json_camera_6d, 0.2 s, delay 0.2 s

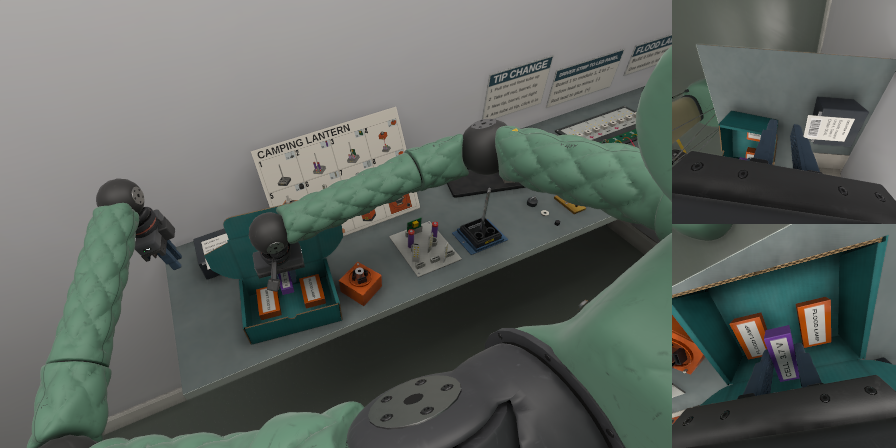R -128 140 1051, 6 58 81, -97 23 -10, 29. L -387 87 1000, 27 66 71, -22 -67 71, 20. Base. Camera 1805, -10 -71 -70
{"right": {"position": [-0.128, 0.140, 1.051], "rotation": [0.245, 0.782, -0.574, -0.968, 0.233, -0.095], "gripper": 0.029}, "left": {"position": [-0.387, 0.087, 1.000], "rotation": [-0.938, 0.346, 0.033, -0.222, -0.670, 0.708], "gripper": 0.020}, "base": [0.000, 0.000, 0.000]}

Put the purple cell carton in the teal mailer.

{"right": {"position": [-0.127, 0.156, 1.070], "rotation": [0.245, 0.782, -0.574, -0.968, 0.234, -0.095], "gripper": 0.027}, "left": {"position": [-0.388, 0.087, 1.000], "rotation": [-0.938, 0.346, 0.033, -0.222, -0.670, 0.709], "gripper": 0.020}, "base": [0.000, 0.000, 0.000]}
